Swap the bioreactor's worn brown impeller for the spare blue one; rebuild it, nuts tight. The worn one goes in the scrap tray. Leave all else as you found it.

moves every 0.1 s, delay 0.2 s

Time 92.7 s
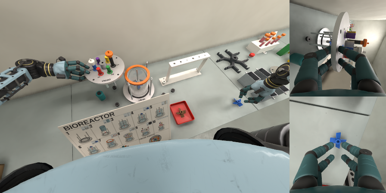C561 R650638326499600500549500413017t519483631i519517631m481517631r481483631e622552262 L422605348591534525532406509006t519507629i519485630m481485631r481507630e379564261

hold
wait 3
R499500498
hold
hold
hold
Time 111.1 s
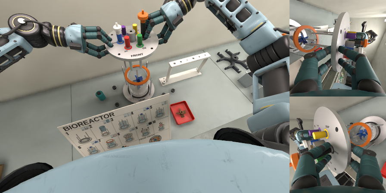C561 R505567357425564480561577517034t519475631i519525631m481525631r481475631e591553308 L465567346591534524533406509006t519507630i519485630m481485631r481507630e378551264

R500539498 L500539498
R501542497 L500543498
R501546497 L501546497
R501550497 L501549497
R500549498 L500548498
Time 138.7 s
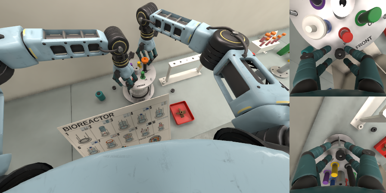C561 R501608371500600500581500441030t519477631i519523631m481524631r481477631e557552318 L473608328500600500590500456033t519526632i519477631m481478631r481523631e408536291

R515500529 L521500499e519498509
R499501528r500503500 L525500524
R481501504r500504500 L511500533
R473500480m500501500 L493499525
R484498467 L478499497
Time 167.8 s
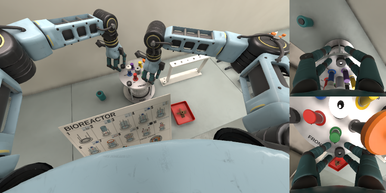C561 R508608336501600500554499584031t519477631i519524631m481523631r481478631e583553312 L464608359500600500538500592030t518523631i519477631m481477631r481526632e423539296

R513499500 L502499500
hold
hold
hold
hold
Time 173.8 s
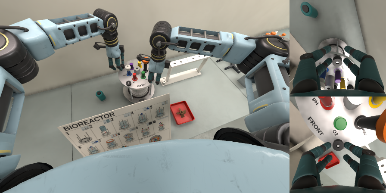C561 R511607338500600500527500596030t519477631i519523631m481523631r481478631e583553312 L461608361500600500510500600030t518523631i519477631m481477631r481523631e422539297

R500500499
hold
R500500499
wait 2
Rt500505500i500496500m500494500r500504500
hold
Rt500505500i500496500m500494500r500504500
Rt500505500i500501500m500496500r500504500
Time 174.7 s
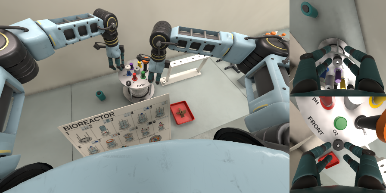C561 R511608338500600500527500596026t519479631i519522631m481521631r481479631e583553313 L461608361500600500510500600030t518523631i519477631m481477631r481523631e422539297

Rt500500499m500497500r500504500
Rt500508497i500487496m500487495r500511496
Rt500524488i500463480m500466479r500532481
Rt500535477i500450462m500455460r500544463
Rt500536476i500451460m500463465r500537467
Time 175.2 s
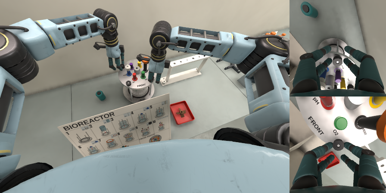C561 R511608338500600500527500596021t518483631i519520631m481510629r481488629e583553313 L461608361500600500510500600030t518523631i519477631m481477631r481523631e422539297

R500499499500501500500t500534479i500452463m500466470r500534471
Rt500532480i500453464m500467471r500533472 Lm500516499r500484499
Ri500453465m500468472r500533473 Lm500525490r500475490
Rt501532481 Lm500524490r500476490
R500499499 Lm500524489r500476489
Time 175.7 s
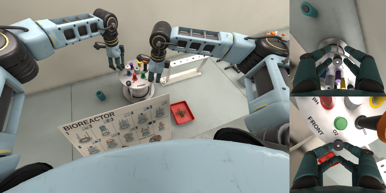C561 R511608338500600500527500596018t518485630i519519630m481503626r481494626e583553313 L461608361500600500510500600030t518523631i519477631m481481632r481519631e422539297

Lm500524490
hold
Rt500531481i500454466m500468473r500532474
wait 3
R499499498500511500500 L500499500500511500500
R498499496500522500500 L501499502500522500500
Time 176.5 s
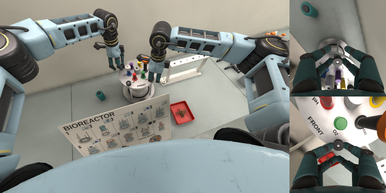C561 R511608338500600500527500596018t518484630i519519630m481503626r481494626e583553313 L461608361500600500510500600030t518523631i519477631m481481631r481518631e422539297

R498499495500531500500 L501499503500531500500
R497499494500535500500 L502499504500535500500
R497499494500536500500 L503499504500537500500
R497499494500535500500 L505499503500536500500
R498499496500526500500 L504499501501526500500
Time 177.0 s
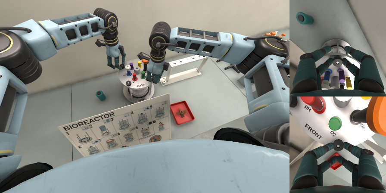C561 R510608337501600500555500583019t518484630i519519630m481503626r481494626e583553313 L461608363500600500540501592030t518523631i519477631m481482631r481518631e424541297

R499499497 L503499499501516500500
hold
R500499498
Ri499453465r500533474
hold
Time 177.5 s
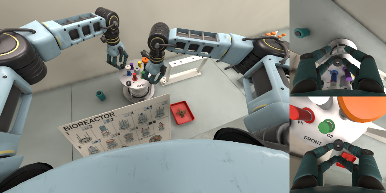C561 R510608336501600500575500566019t517484630i519519630m481503626r481494626e582554313 L462608364500600500563500577030t518523631i519477631m481482631r481518631e425541297

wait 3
L501499497
Rt501531482i499454466r500532474
hold
hold
Ri499454466m500469474r500532475 L502499498500508500500
Rt502530483i499454466 L502499499500515500500
Ri499454466 L503499500500521500500
Ri498454466 L503499500500522500500
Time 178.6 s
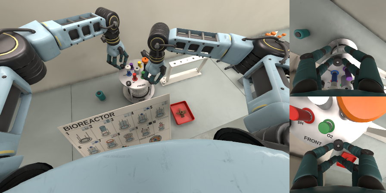C561 R510608336501600500575500566019t518484630i519519630m481503626r481494626e582554313 L463608364500600500568500574030t518523631i519477631m481482631r481518631e425541297

Ri498454466 L502499500500517500500
Rt500530483i498454467r500531475
Ri498454466
Ri498454466
Ri498454466
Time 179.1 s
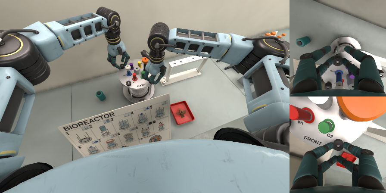C561 R510608336501600500575500566019t518484630i519519630m481503626r481494626e582554313 L463608364500600500581500559030t518523631i519477631m481482631r481518631e426542298

Ri498454466
Rt501524489i499463478m500475482r500525483 Lm500518493r500482493
Rt500508497i499486495m500491495r500509495 Lm500506498r500494498
R500499499500502500500t500499500i500501500m500501500r500499500 L500499498500502500500t500501500i500499500m500499500r500501500
Rt500497500i500503500m500503500r500497500 L500499498500501500500t500504500i500496500m500497500r500503500
Rt500496500i500505500m500505500r500496500 Lt500506500i500494500m500495500r500505500
Rt500493500i500507500m500514502r500489502 Lt500511500i500488500m500482499r500518499
R500498499t501492500m500515503r500487503 L500498499t500508500i500491500m500484499r500516500
R500493499t501496500i500501500m500514503r500488503 L500492499m500489499r500511500
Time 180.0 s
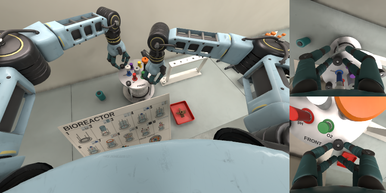C561 R509608336501600500576500565027t518480630i519523631m481508627r481490627e582554313 L463608365500600500581500558039t518528631i519473631m481478632r481522631e426542298

R501487499t501499501m500509503r500492503 L498484497500499500500
R507479503501507500500t500501501r500495502 L489476489500491500500
R515474509501515500500m500503501 L478474480500481500500e469479489
R526470518501526500500 L463480468500468500500e451477481
R535469525500536500500r500499500 L452490458500459500500e440480473
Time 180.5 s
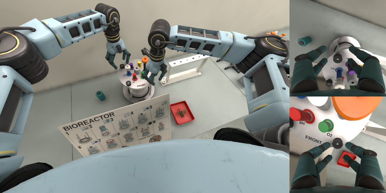C561 R511604336500600500578500562035t519475631i519526631m481524631r481476631e583552312 L462603363500600500579500562053t518535631i519465631m481464631r481535631e422538296

R541468530500542500500 L447507453500454499500e438487468
R544468532500545500500 L447522453499453499500
R546468532500546500500 L450537455499456499500
R546468532500546500500 L454547459499459500500
R545469531500545499500 L458552462499462500500
